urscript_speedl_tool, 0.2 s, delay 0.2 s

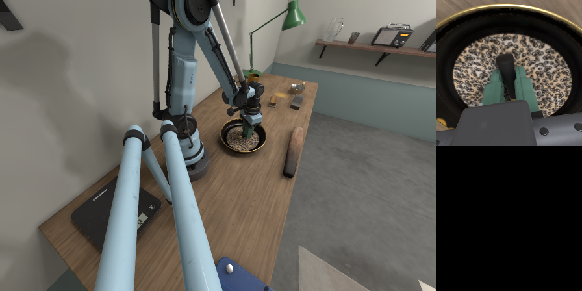R 133 449 508, 0 100 1, 37 1 -93, 18. Camera 468, 0 72 69, 100 0 0

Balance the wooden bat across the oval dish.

speedl(in_tool([0.000, 0.000, -0.032, 0.00, 0.00, 0.00]), a=5)
rq_move(153)
